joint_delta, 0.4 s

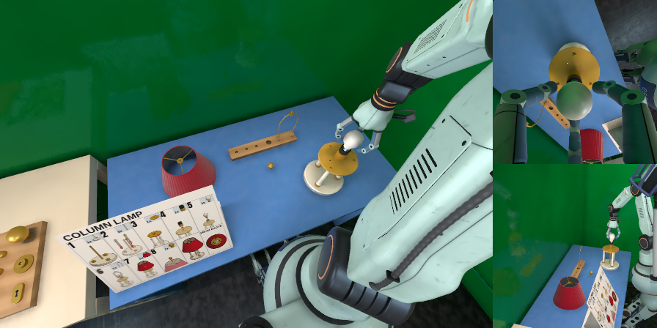R joints 42 8 121 7 46 -168, 280 -253 292, -1 1 -100, -52 86 1, 61, tips 0 -39 146, 33 20 146, -33 19 146. Torso joints 280. Base. Head -18 61. Camera 35 189 793, 46 -15 -87, -31 -95 0

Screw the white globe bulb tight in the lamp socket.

R499499501498499504491t500505500i496497500m504498500 B500500500 E501500
